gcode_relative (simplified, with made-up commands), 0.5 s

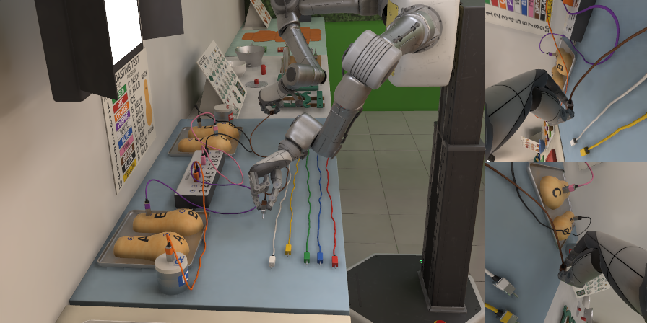R 522 -157 95, -1 -65 -76, 100 4 -5, 2, tips 16 38 134, 17 63 136, 7 48 68, -11 46 60. L 498 526 73, 0 65 -76, -100 -2 -1, 1, tips 17 -38 134, 17 -63 136, 7 -48 68, -11 -46 61. Base. Camera 372 1857 801, 12 -90 -41, -99 -11 -5

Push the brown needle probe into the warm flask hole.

T1 G91 G1 X37.9 Y88.9 Z47.4 A19.1 B2.8 C4.0 S0.1
T1 M100 (thumb) 1.1 7.6 -4.4
T1 M100 (index) 1.7 -7.1 -4.6
T2 G91 G1 X2.6 Y-11.9 Z19.2 A-16.7 B-1.0 C1.7 S0.0
T2 M100 (thumb) -0.1 -0.2 -0.8
T2 M100 (index) 0.1 -0.9 -0.1
T2 M100 (ring) 0.0 -1.0 -1.0
